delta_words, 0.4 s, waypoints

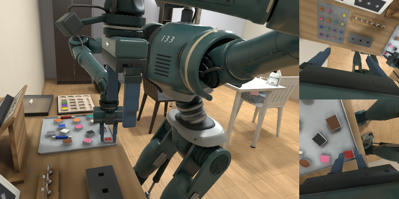R -119 430 714, 1 100 0, 97 -1 25, 35. L -41 146 355, 0 100 0, -37 0 93, 110. Base. Camera 455, 3 34 94, 100 -9 0

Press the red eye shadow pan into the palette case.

R right 0 tipaway 0 close 17
